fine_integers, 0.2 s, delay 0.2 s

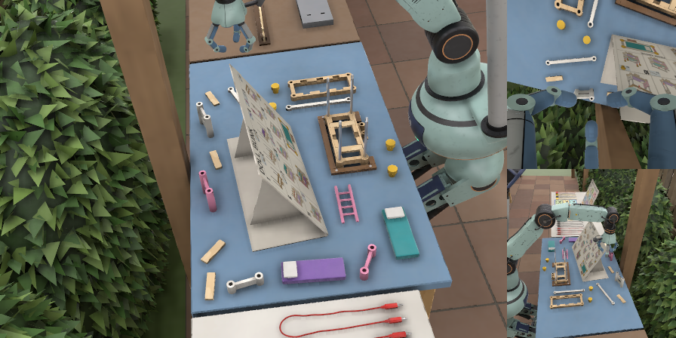R 550 -13 274, -1 0 -100, 24 97 0, 44, tips 0 -30 133, 26 15 133, -26 15 133. Base. Camera 520 1328 1164, 1 -70 -71, -99 8 -10
54993,-1253,27438,-3739,-31062,51,4413,0,-3025,13288,2598,1533,13270,-2580,1488,13276,0,0,0

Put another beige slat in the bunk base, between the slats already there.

58865,-6084,19918,-8684,-30264,155,4451,0,-3007,13279,2603,1569,13262,-2533,1563,13248,-14,1,0
